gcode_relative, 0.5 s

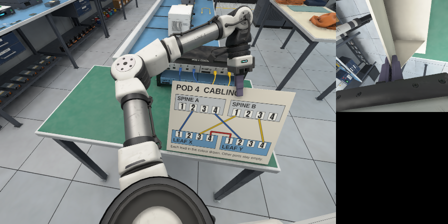R 577 -329 248, -54 -8 -84, 82 -29 -49, 3. Base. Head -10 50. Camera 246 -14 595, 63 -11 -77, -18 -98 0

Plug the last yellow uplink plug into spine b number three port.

G91 G1 X26.7 Y-3.8 Z-0.4 A0.0 B0.0 C0.0 S0.4
